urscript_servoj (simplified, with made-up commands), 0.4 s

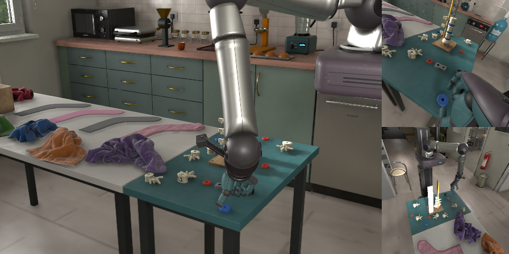R joints -38 84 25 96 100 -65 36, 333 221 35, 33 2 -94, 5 -100 0, 26, tips 16 18 106, 16 76 108, 6 43 74, -10 40 66, -21 40 59. Torso joints 792. Base. Camera -64 1127 561, 45 -83 -32, -88 -47 -1
servoj([-0.6649, 1.4691, 0.4303, 1.6689, 1.7478, -1.1402, 0.6293])
rq_move(185)
set_thumb([0.016, 0.018, 0.106])
set_index([0.016, 0.076, 0.108])
set_middle([0.006, 0.043, 0.074])
set_ring([-0.010, 0.040, 0.066])
set_little([-0.021, 0.040, 0.059])
set_torso([0.792])
set_base([0.000, 0.000, 0.0000])

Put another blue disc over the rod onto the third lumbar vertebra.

servoj([-0.6763, 1.5508, 0.3931, 1.6157, 1.7041, -1.1098, 0.6526])
rq_move(200)
set_thumb([0.017, 0.022, 0.106])
set_index([0.017, 0.071, 0.108])
set_middle([0.007, 0.044, 0.073])
